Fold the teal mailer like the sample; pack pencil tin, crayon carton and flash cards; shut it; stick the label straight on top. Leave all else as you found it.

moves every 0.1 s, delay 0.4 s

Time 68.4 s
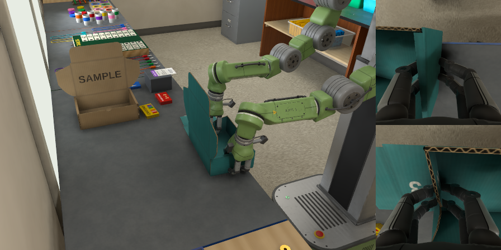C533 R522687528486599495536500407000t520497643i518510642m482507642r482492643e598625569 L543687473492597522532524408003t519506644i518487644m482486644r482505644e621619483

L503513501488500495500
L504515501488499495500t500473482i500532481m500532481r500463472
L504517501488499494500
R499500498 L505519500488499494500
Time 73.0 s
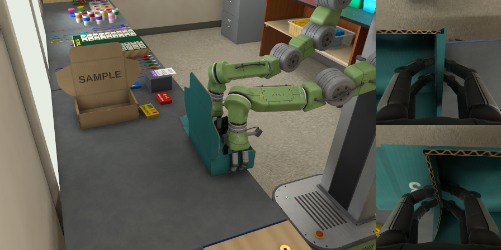C533 R521687528485599494536500407000t520497643i518511642m482507642r482492642e598625569 L543687474502600493530493405007t519509646i518486643m482487643r482509646e618618490

Lt500514501i500475503m500474503r500516501
Li500481501m500487501
Li500488500m500499500r500502500
Lm500506500
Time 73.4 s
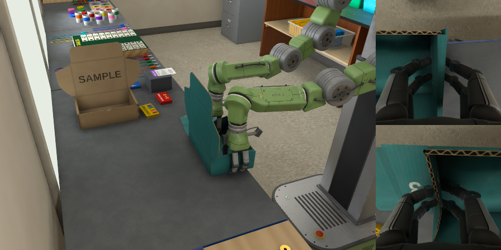C533 R521687528486599494536500407000t519497643i518511642m482507642r482492642e598625569 L543687474502600494530493405029t519520646i518475645m482476644r482519646e618618490

Li500506500m500507500
Li500511500m500508500
Li500513500m500507500
Li500511500m500507500
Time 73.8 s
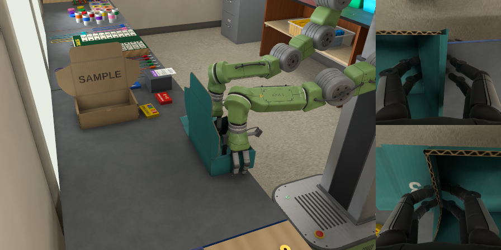C533 R521688528486599494536500407000t519497643i518511642m482507642r482492642e598625569 L543687474502600494530493405061t519530646i518453647m482459646r482531646e617618490

Li500508500m500506500
hold
Lm500504499
L500498500500500501500
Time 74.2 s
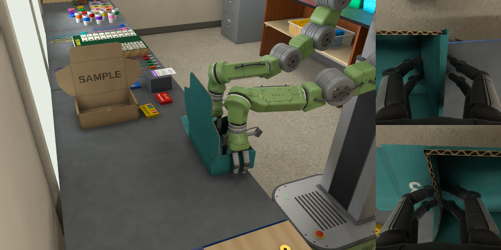C533 R521688528486599494536500407000t519497643i518511642m482507642r482492642e598625569 L543687474502600494530493405052t519530646i518462647m482463647r482531646e617618490

L499488501502500507500i500502499m500502499
L499478503503500514500i500501499m500501500
L500480502500500518500i500500499m500499500
L501487501496500521500i500499500m500498500
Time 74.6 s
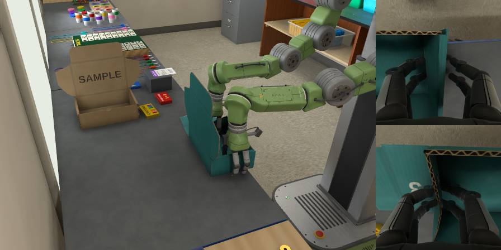C533 R521688528486599494536500407000t519497643i518511642m482507642r482492642e598625569 L543687474502600493530493405048t519530646i518466647m482467647r482531646e617618490

L501492501494500522500i500499500
L501494500493500522500i500499500m500501500
L500495500493500522500i500499500m500502500
L500496500492500523500i500499500
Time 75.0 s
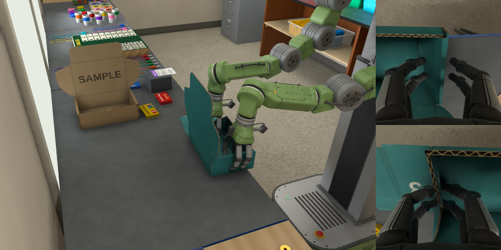C533 R521688527485599494536500407000t519497643i518511642m482507642r482492643e598625569 L542679474481598494531500405047t519530646i518467646m482468646r482531646e627623491

L501495500492500523500
L501495500493500523500
L500496499493500523500i500499500
L500496499493500521500
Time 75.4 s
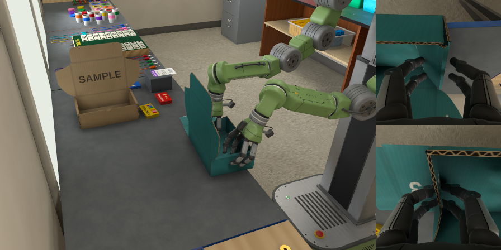C533 R521688527486599494536500407000t519497643i518511642m482507642r482493642e598625569 L541676474452586485531500405049t519530646i518465646m482468646r482531646e644634495

L500498500495500514500
hold
hold
hold
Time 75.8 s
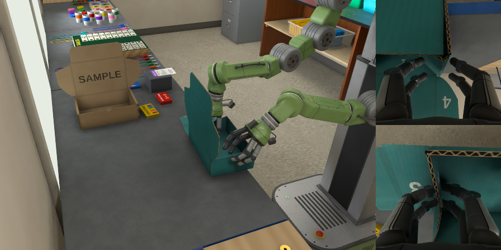C533 R521688527485599494536500407000t519497643i518511642m482507642r482493642e598625569 L540673473427564477531500405050t519530646i518464646m482469646r482531646e660641498

hold
hold
hold
hold
hold
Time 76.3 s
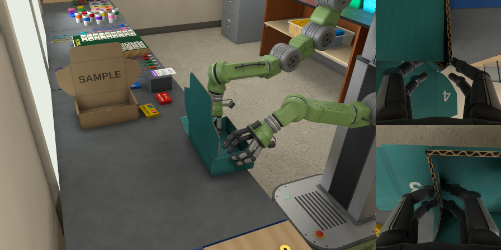C533 R521688527485599494536500407000t519497643i518511642m482507642r482493642e598625569 L540673473422557475531500405050t519530646i518464646m482469646r482531646e665643499

R502504501 Lt500495500i500505500m500504500r500495500
R502503501
R502502501 L500499499i500500501m500504500
R502501501 Lt500495500m500504500r500495500
R502500500 Lt500495500m500504500r500495500
R502499500 Lm500504500
Lt500495500m500504500r500495500
R501500500 Lt500495500m500504500r500496500
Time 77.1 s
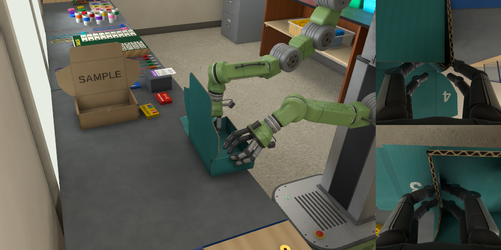C533 R521687527486599494536500407000t519497643i518511642m482507642r482493643e598625569 L540673473422557475531500405043t519525646i518466646m482472646r482526646e665643499

Lt499500500m500504500r500496500
Lm500504500r500496500
Lm500504500r500496500
Lm500504500r500496500
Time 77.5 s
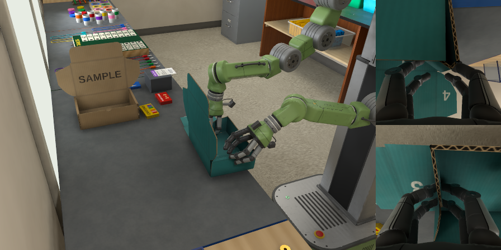C533 R522687528486599494536500407000t519497643i518511642m482507642r482492643e598625569 L540673473422557475531500405040t519521647i518464647m482477646r482522646e665643499

Lm500504500r500496500
Lm500504500r500495500
Lm500504500
Lm500504500r500495500
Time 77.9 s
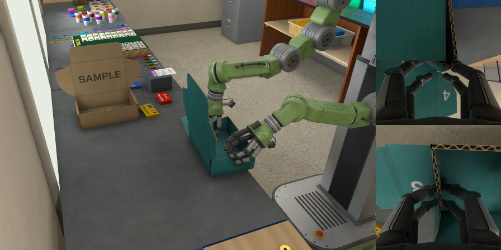C533 R522687528486599494536500407000t520497643i518511642m482507642r482492643e598624569 L540673473422557475531500405041t518521647i518464647m482481646r482517646e665643499

Lm500504500r500495500
Lm500504500r500495500
Lm500504500r500495500
Lm500504500r500496500
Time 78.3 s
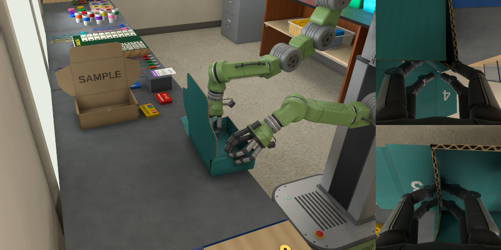C533 R522687528486599494536500407000t520497643i518511642m482507642r482492643e598624569 L540673473422557475531500405041t518521647i518464647m482485646r482512646e665643499

L501499500m500504500
Lm500504500
Li500502499m500501499
L501499501t500489496i500517496m500514493r500485492
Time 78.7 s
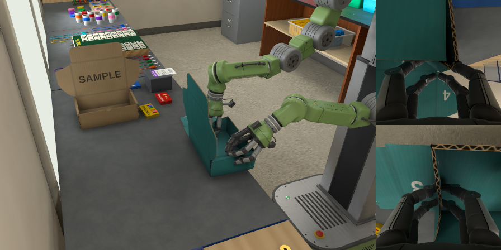C533 R522687528486599494536500407000t520497643i518511642m482507642r482492643e598624569 L540673473422557475531500405041t518521647i518464647m482490646r482507647e665643499

Lt500483494i500525494m500522488r500477487
L501499500
L501499500t500487496m500522489r500477488
Lt500487494m500524487r500474486
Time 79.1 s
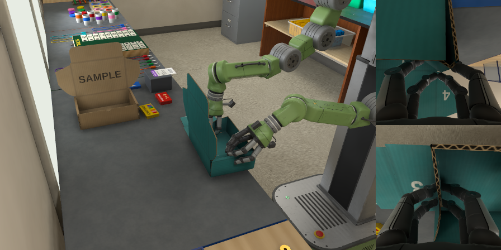C533 R522687528486599494536500407000t520497643i518511642m482507642r482492643e598624569 L540673473422557475531500405041t518521647i518464647m482492647r482506647e665643499

Lt500484493i500513496m500529484r500470482
Lt501482490i500517493m500533479r500466477
Lt501481489i500521491m500537475r500463473
Lt501480488i500523489m500540471r500460469
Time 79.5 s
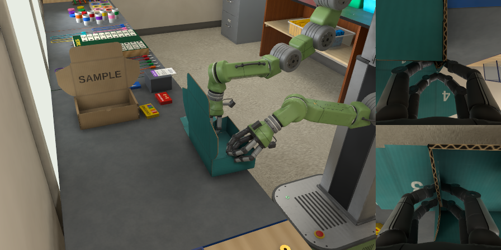C533 R522687527486599494536500407000t520497643i518511642m482507642r482492643e598625569 L540673473422557475531500405013t518511644i518482643m482493646r482504646e665643499

Lt500479487i500525487m500543466r500457464
L500500502i500524487
Lt500477486i500525486m500545465r500456463
hold
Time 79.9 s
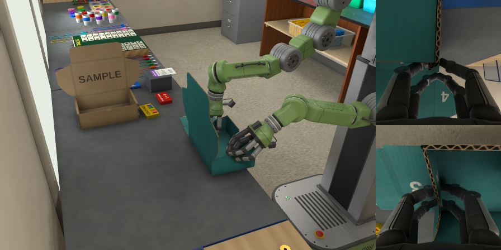C533 R522687528486599495536500407000t520497643i518511642m482506642r482492643e598625569 L540672473422557475531499405004t518507642i518487642m482493646r482503646e665643499

hold
hold
hold
L500501502502500498500
L500503501502500496500
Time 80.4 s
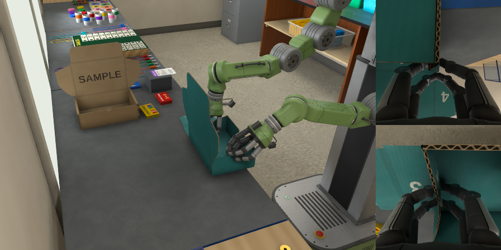C533 R522687528486599495536500407000t520497643i518511642m482506642r482492643e598625569 L540673473422557474531499405003t518506642i518487642m482493646r482502646e665643499

L499504501503500495500
L500505501503500494500
L500508500503500493500
L500510500503500492500t500476485
L501512500503499492500m500545466
L501514499503499492500
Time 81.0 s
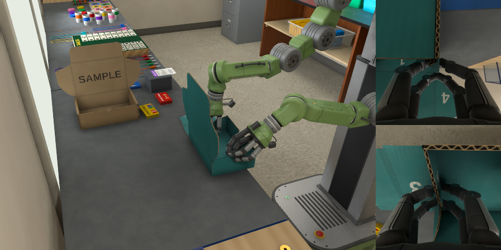C533 R522687528486599495536500407000t520497643i518511642m482506642r482492643e598625569 L540673473424561476530500405003t518506643i518487642m482493646r482502646e664643499

L501515499502499493500t500477485i500527483
hold
hold
L501517499502499493500
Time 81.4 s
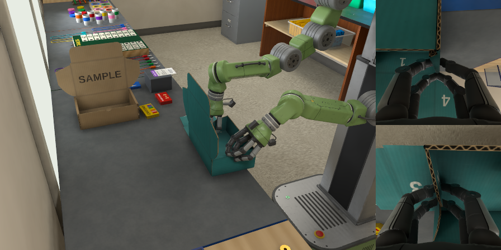C533 R522687528486599494536500407000t520497643i518511642m482507642r482492643e598624569 L540673473428566478530500405003t518507643i518488642m482494646r482502646e660641498

L501518499503499490500
L500520499504500489500
L501522498504500488500
L501524498504499488500
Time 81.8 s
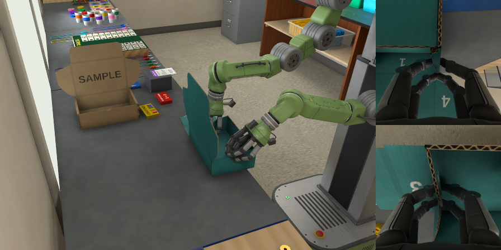C533 R522687528486599494536500407000t520497643i518511642m482507642r482492643e598624569 L540673473429567478530500405003t519507643i518488642m482494646r482502646e659641498

L501526498504499487500
L500528498504500486500
L501530498503500486500
Lr500457466
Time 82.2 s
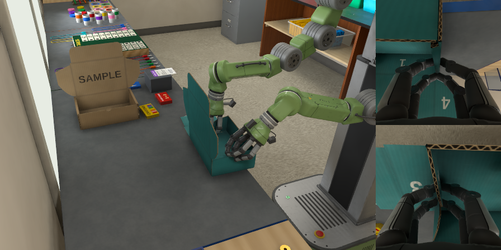C533 R522687528486599494536500407000t520497643i518511642m482507642r482492643e598624569 L540673473433571479530500405003t519507644i518488642m482493646r482502646e656640497

hold
hold
R497502500 L501523499502500493500
R496503502 L501516500501500496500
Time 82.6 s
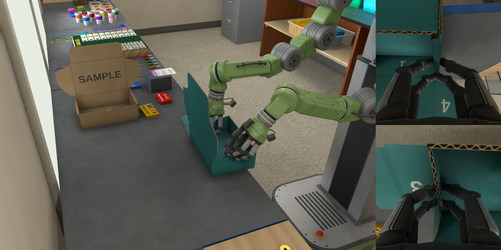C533 R523687528485599494536500407000t520497643i518511642m482507642r482492643e598624569 L540673472438576481530500405003t519507643i518488643m482492646r482502645e652638496

R496504503 L501508501500500498500
R496504503 L501502501500499500500
R498503503 L501500501500499499500
R500503502
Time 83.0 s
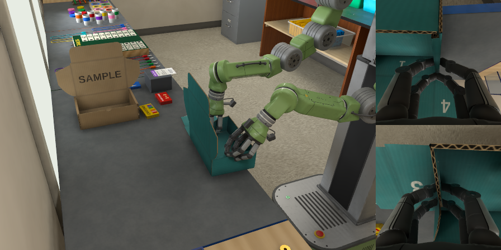C533 R522687529485599494536500407000t520497643i518511642m482507642r482492643e598625569 L540673472438576481530501405003t519507643i518488643m482493646r482502645e652638496

hold
Lt500476485i500529482m500547464r500457465
hold
hold
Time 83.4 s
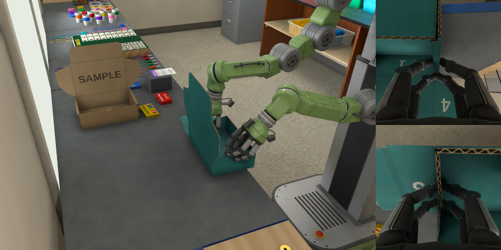C533 R521687530486599494536500407000t519498643i518511642m482507642r482493642e598625570 L540673472436574479531500405003t519507643i518488643m482493646r482502646e655639497

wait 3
Lt500487493i500516492m500527485r500475485
Lt500501500i500501500m500501500r500499500
Li500499500m500499500r500501500
Lt500501500i500499500m500499500r500502500
L500501500t500501500i500498500m500500499r500502500
Lt500502500i500498500m500499499r500502500
Lt500511501i500489501m500489499r500512500
